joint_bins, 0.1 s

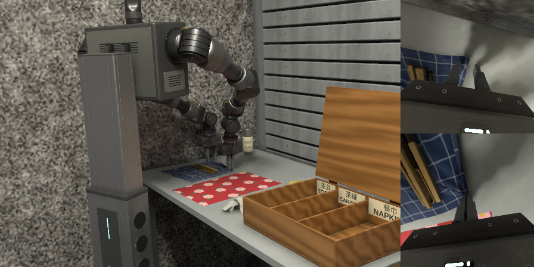R joints 65 5 -111 57 -52 -8 78, 535 -83 19, 4 8 -100, 91 -42 0, 3. L joints 49 -13 -10 14 0 -62 81, 629 89 18, 3 -2 -100, 90 -43 4, 30. Torso joints 918. Base. Camera -1254 -1230 639, 79 58 -21, 58 -81 -6

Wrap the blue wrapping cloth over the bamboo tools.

128 128 128 128 128 128 128 0 129 128 128 126 128 129 128 69 128 128 128 128
